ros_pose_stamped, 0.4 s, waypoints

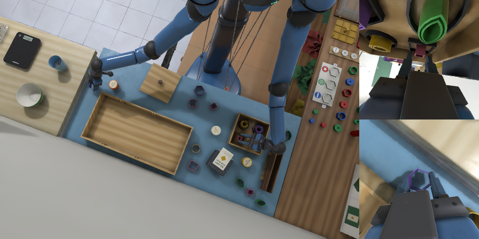R 308 -841 44, 25 -43 -87, -86 -51 0, 51. L 589 114 53, -22 -68 -70, 95 -30 -1, 35. Base. Camera 692 -267 1371, -15 -1 -99, -6 100 0
right_pose: {position: {x: 0.3080, y: -0.8405, z: 0.0442}, orientation: {x: 0.840, y: -0.477, z: 0.222, w: 0.129}}
right_gripper: {position: 0.0506}
left_pose: {position: {x: 0.5886, y: 0.1138, z: 0.0526}, orientation: {x: 0.743, y: 0.548, z: -0.311, w: 0.226}}
left_gripper: {position: 0.0349}
base: {forward: 0.0000, left: 0.0000, turn_left: 0.000}

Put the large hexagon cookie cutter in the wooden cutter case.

right_pose: {position: {x: 0.3199, y: -0.7876, z: 0.1097}, orientation: {x: 0.866, y: -0.428, z: 0.233, w: 0.115}}
right_gripper: {position: 0.0410}
left_pose: {position: {x: 0.5836, y: 0.1720, z: 0.0965}, orientation: {x: 0.765, y: 0.565, z: -0.244, w: 0.192}}
